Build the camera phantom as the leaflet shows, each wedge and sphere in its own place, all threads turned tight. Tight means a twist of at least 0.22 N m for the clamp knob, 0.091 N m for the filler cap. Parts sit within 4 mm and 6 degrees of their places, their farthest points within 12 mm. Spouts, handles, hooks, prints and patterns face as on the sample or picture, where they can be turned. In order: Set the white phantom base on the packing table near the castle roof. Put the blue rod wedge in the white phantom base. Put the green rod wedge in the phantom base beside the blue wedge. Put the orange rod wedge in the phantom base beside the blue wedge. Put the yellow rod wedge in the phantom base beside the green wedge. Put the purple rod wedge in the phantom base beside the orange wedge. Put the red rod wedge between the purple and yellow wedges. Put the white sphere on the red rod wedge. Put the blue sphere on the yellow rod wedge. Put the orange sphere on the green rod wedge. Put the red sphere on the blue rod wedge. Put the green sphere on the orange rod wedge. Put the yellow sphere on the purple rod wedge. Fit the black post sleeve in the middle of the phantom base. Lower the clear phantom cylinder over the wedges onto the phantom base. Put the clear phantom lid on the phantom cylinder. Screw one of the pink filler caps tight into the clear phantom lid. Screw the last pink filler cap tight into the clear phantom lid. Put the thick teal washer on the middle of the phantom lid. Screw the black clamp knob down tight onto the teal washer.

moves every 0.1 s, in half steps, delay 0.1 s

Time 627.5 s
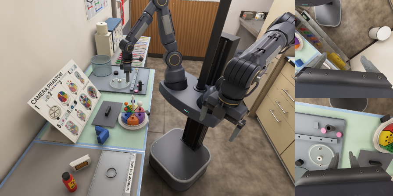C539 R475658493500600500508500400032e520546526 L566615350500600500564500423110e623543402

R518510627500532500500
R520508629501532498500
R520508629501534498500
R517510629502534501500
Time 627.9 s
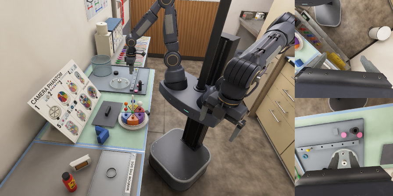C539 R479660521500600499483499401032e530543527 L566615350500600500564500423110e623543402

R518510627502534501500
R519510620501532498500
R516508608501528498500
R511508584502522501500
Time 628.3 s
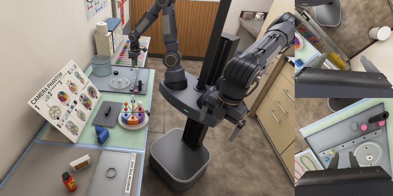C539 R484663550500600499457499410032e528544527 L566615350500600500564500423110e623543402

R509508560502516501500
R506520535500512500500
R503532515501510498500
R501532506503506500500
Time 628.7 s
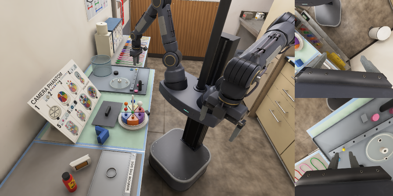C539 R485666559500600499449499414032e524545529 L566615350500600500564500423110e623543402

R502524501
R503514500
hold
R501500498
